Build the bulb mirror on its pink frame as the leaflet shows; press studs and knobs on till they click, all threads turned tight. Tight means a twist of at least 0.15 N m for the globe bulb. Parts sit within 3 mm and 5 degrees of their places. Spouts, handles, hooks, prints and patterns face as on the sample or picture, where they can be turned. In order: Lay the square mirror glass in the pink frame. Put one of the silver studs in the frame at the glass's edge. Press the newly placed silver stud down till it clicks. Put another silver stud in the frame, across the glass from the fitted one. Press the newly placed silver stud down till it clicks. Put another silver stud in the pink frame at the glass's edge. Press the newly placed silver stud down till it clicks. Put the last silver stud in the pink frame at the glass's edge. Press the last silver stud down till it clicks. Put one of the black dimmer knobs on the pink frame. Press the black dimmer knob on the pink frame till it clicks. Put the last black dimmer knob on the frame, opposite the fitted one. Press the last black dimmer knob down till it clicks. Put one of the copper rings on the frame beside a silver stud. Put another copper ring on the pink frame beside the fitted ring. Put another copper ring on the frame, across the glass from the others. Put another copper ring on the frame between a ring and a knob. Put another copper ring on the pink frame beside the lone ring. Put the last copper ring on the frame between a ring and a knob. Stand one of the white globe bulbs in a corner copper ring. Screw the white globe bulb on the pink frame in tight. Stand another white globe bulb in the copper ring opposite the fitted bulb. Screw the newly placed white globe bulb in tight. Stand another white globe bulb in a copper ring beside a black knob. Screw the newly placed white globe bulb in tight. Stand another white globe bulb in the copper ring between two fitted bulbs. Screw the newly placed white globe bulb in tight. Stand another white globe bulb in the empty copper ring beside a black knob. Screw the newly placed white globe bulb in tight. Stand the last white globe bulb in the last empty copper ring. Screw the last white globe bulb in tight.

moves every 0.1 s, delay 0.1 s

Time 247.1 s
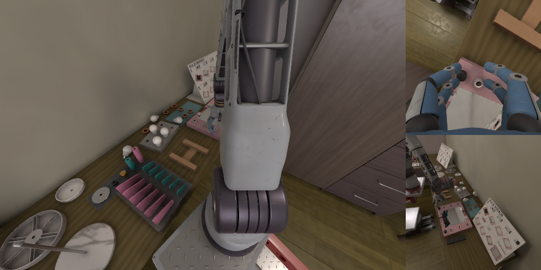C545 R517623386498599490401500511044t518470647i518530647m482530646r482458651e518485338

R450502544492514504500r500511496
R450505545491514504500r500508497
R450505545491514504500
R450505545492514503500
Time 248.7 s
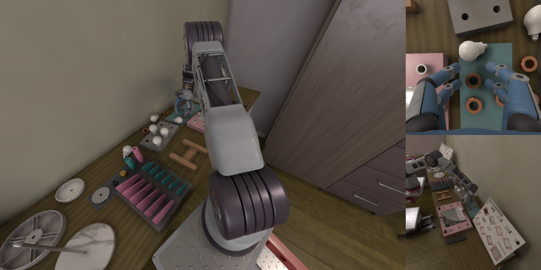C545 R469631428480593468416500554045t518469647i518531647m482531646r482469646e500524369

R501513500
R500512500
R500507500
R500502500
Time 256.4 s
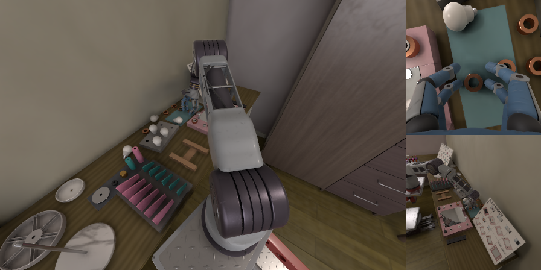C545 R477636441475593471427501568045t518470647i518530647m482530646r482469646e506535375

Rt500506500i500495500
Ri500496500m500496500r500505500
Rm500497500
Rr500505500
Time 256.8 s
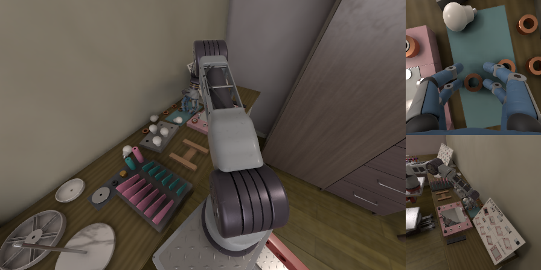C545 R477636441475592471427501568034t518475647i518525647m482526646r482469647e506535375

hold
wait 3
Rr500506500
Rr500508500
Rr500509500
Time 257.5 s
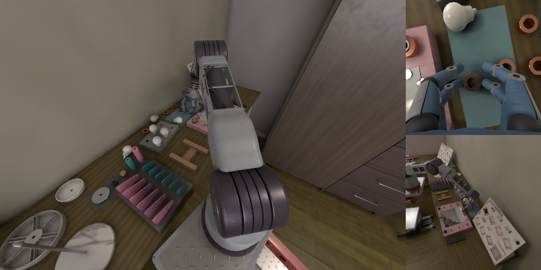C545 R477636441475592471427501568033t518476647i518524647m482525646r482470647e506535375

Rr500510499
Rr500511499
hold
R499502500r500511498
R499501500r500511498
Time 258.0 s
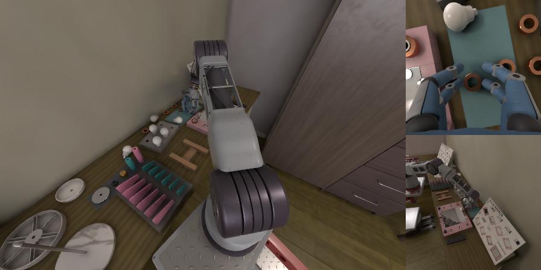C545 R477636441475592471427501568033t518476647i518524647m482525646r482473647e506535375

Rr500511498
Rm500498500
Rm500497500
Rm500496500
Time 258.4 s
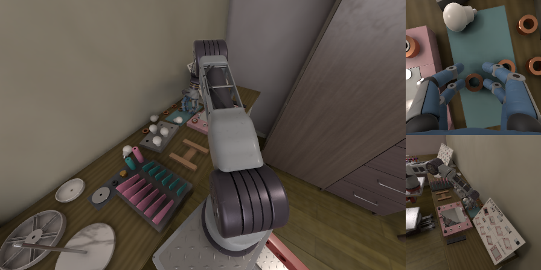C545 R477636441475592471427501568033t518476647i518524647m482527647r482476647e506535375

R499499500
R500490499m500495500
R502479496
R509468485500499500500m500493499r500506498
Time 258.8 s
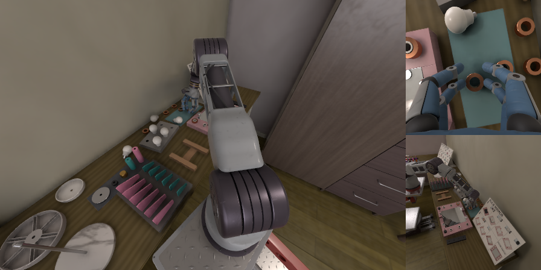C545 R477631440474592471427501568033t518476647i518524647m482528648r482478647e506532374

R517465471500497500500m500492498
R525472458500495500500m500491498r500505498
R530485449500494500500
R532494444500493500500m500491498r500505499
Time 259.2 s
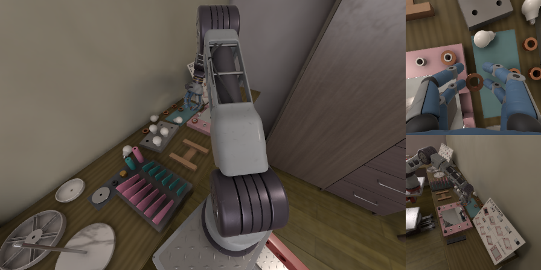C545 R487620424476592470422500563033t518476647i518524647m482527648r482477646e511510363

R532499444499493499500m500490497r500505499
R530503448499494499500
R526506455499495500500r500505498
R516510472499496500500m500491497
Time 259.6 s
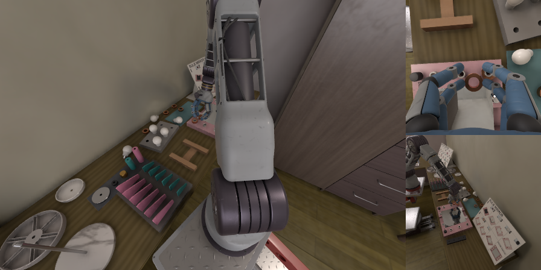C545 R500621401479592468417500556033t518476647i518524647m482525647r482475647e517497352

R507513488
R502510496m500491498
hold
Rr500508498
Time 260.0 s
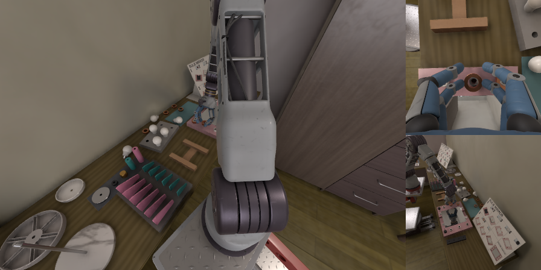C545 R502624397479592467416501554033t518476647i518524647m482524646r482474647e518497353

hold
hold
R500503502r500509498
R500506503
R500508502m500492498
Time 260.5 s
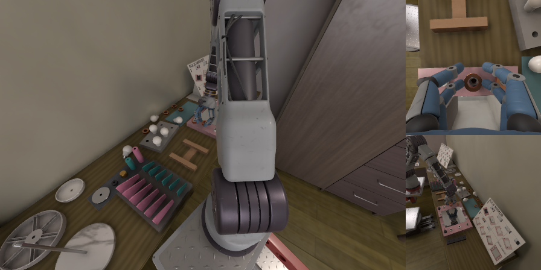C545 R502626398480592467416501554033t518476647i518524647m482524646r482474647e518498354

R500507500r500510498
R500507500
R500507500
R500505500m500492499
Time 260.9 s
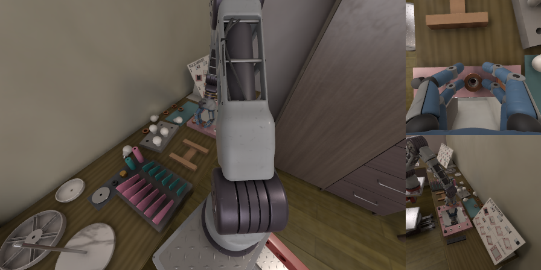C545 R502628398480592467416501554033t518476647i518524647m482524646r482474647e517500355

Rr500510498
hold
Rm500492498r500511497
Rt500499500i500501500m500494498r500509497
Rt500495500i500505500m500498498r500505498
Rt500494500i500506500m500500498r500503498
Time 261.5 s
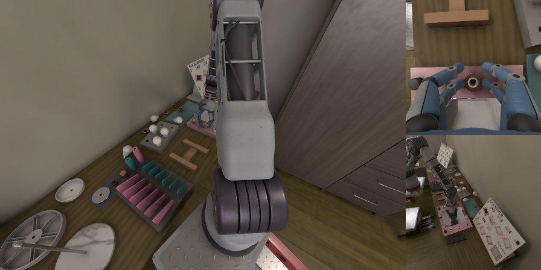C545 R502629398480592467416501554035t518474647i518525647m482525647r482475647e517500356

Rt500495500m500501499r500502498
Ri500503500m500502500r500501499
Rm500502500r500500499
Rm500503500
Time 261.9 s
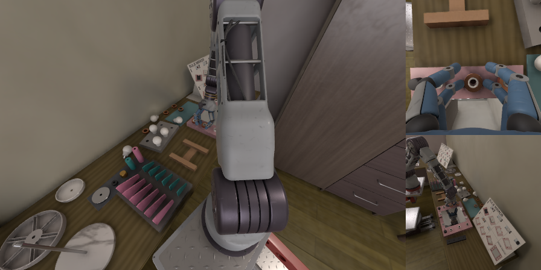C545 R502629398479592467416501554045t518469647i518530647m482527646r482473646e518500356

Rm500504501r500499500
R500498500r500498500
R498489502r500498501
R494481507500502499500r500497501
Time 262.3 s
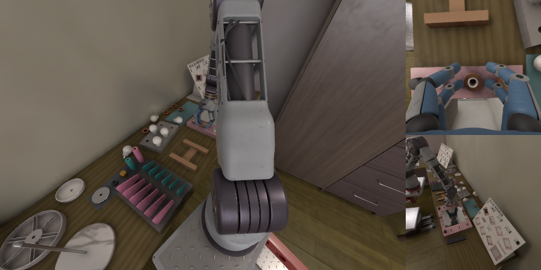C545 R501627399479592467416501554045t518469647i518531647m482531647r482472646e517499355

R481486521501508498500
R468496537501514498500
R461503544500517498500
R460504546500519499500
